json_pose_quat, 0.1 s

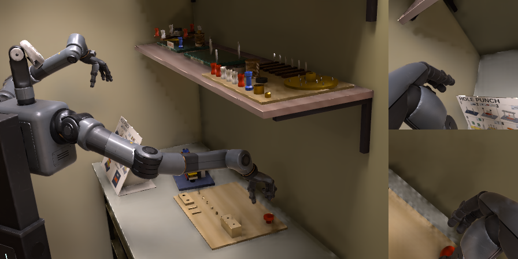R 446 -742 922, 0 2 -100, 82 -57 -1, 47, tips 17 15 123, 26 79 125, 6 79 125, -13 40 67. L 555 87 1313, 0 0 -100, -100 0 0, 96, tips 17 13 122, 29 -106 123, 6 -107 125, -18 -107 121. Base. Camera -1045 -1360 1779, 81 49 -33, 49 -87 -7
{"right": {"position": [0.446, -0.742, 0.922], "rotation": [0.007, -0.885, -0.466, -0.003], "gripper": 0.047, "thumb": [0.017, 0.015, 0.123], "index": [0.026, 0.079, 0.125], "middle": [0.006, 0.079, 0.125], "ring": [-0.013, 0.040, 0.067]}, "left": {"position": [0.555, 0.087, 1.313], "rotation": [0.001, 0.707, -0.707, 0.000], "gripper": 0.096, "thumb": [0.017, 0.013, 0.122], "index": [0.029, -0.106, 0.123], "middle": [0.006, -0.107, 0.125], "ring": [-0.018, -0.107, 0.121]}, "base": [0.000, 0.000, 0.000]}

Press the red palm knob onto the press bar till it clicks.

{"right": {"position": [0.434, -0.770, 0.903], "rotation": [0.002, -0.878, -0.478, 0.000], "gripper": 0.048, "thumb": [0.016, 0.014, 0.123], "ring": [-0.013, 0.040, 0.066]}}
